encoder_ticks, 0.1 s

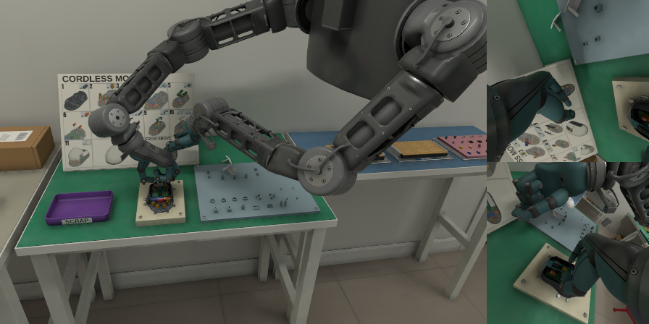R joints 69 27 -95 66 108 -91 -128, 482 -164 50, 1 -1 -100, -97 25 -1, 13, tips 17 27 106, 17 66 108, 6 43 74, -10 41 66. L joints 31 -8 -70 80 26 -51 -95, 417 -288 83, 77 -39 -51, 63 63 46, 3, tips 15 -34 125, 16 -60 125, 6 -44 74, -10 -41 66. Torso joints 423. Base. Camera 651 636 587, -40 -77 -50, -90 44 5
2835,2358,964,2800,3273,1009,586,13,17,27,106,17,66,108,6,43,74,-10,41,66,2396,1954,1255,2957,2342,1467,972,3,15,-34,125,16,-60,125,6,-44,74,-10,-41,66,423,0,0,2048

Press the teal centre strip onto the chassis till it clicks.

2824,2352,963,2784,3267,1015,573,13,17,27,106,17,66,108,6,43,74,-10,41,65,2397,1954,1255,2957,2342,1467,972,3,15,-34,125,16,-60,126,6,-44,74,-10,-41,66,423,0,0,2048
